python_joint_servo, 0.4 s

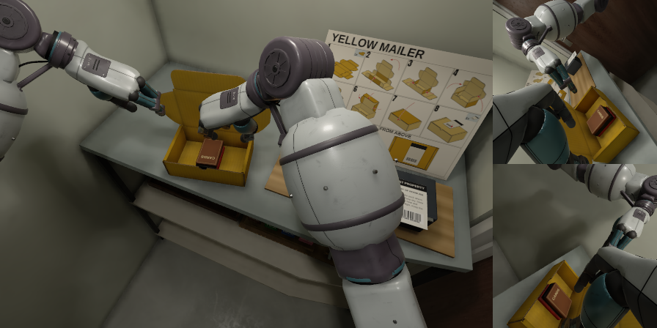R joints 49 22 -26 96 64 -86 -62, 720 -75 1032, 33 4 -94, -5 100 2, 31, tips 21 22 153, 22 94 154, 9 54 92. L joints 51 25 -23 90 71 -86 -72, 753 127 1062, 38 -10 -92, 11 99 -6, 35, tips 21 -20 153, 22 -96 155, 8 -54 93. Torso joints 558. Base. Camera 337 -177 1463, 58 9 -81, 14 -99 -1
right.servo_j([0.848, 0.390, -0.451, 1.668, 1.114, -1.494, -1.089])
right.gripper.move(0.031)
right.move_thumb(0.021, 0.022, 0.153)
right.move_index(0.022, 0.094, 0.154)
right.move_middle(0.009, 0.054, 0.092)
left.servo_j([0.898, 0.440, -0.396, 1.578, 1.243, -1.499, -1.254])
left.gripper.move(0.035)
left.move_thumb(0.021, -0.020, 0.153)
left.move_index(0.022, -0.096, 0.155)
left.move_middle(0.008, -0.054, 0.093)
torso.move(0.558)
base.move(0.000, 0.000, 0.000)

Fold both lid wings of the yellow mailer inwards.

right.servo_j([1.005, 0.395, -0.464, 1.473, 1.290, -1.611, -1.419])
right.gripper.move(0.033)
right.move_thumb(0.021, 0.021, 0.153)
right.move_index(0.022, 0.095, 0.155)
right.move_middle(0.009, 0.054, 0.094)
left.servo_j([1.045, 0.389, -0.482, 1.411, 1.327, -1.635, -1.505])
left.gripper.move(0.034)
left.move_index(0.021, -0.096, 0.155)
